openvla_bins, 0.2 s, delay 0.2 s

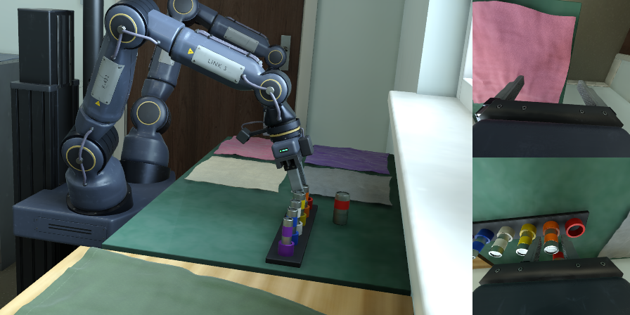R 133 74 1233, 27 95 16, 23 -23 95, 40. L 105 -92 1895, -6 97 25, 22 -23 95, 110. Base. Camera 1206, 6 -97 -25

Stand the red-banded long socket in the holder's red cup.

133 112 123 127 127 127 94 128 128 128 128 128 128 255 128 128 128
